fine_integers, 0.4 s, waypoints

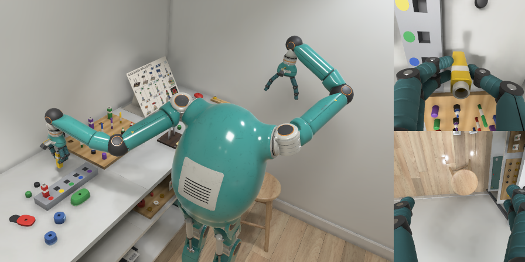R 361 -89 1233, 0 0 -100, 0 100 0, 126, tips 0 -75 146, 12 74 147, -12 74 147. L -357 660 907, 2 9 -100, -2 100 9, 17, tips 0 17 145, 12 -16 146, -12 -16 147. Base. Camera -1093 -430 1896, 74 39 -55, 52 -85 9
36111,-8931,123333,26,31412,37,12610,0,-7489,14558,1151,7363,14674,-1152,7364,14674,-35681,66032,90693,-361,31206,1475,1662,0,1745,14472,1152,-1615,14636,-1151,-1639,14659,0,0,0

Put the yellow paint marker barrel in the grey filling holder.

36110,-8935,123326,25,31413,14,12610,0,-7487,14559,1151,7360,14675,-1151,7360,14675,-42704,60120,88970,-221,31192,1221,234,0,826,14140,1151,-873,14430,-1152,-886,14426,-10,22,3
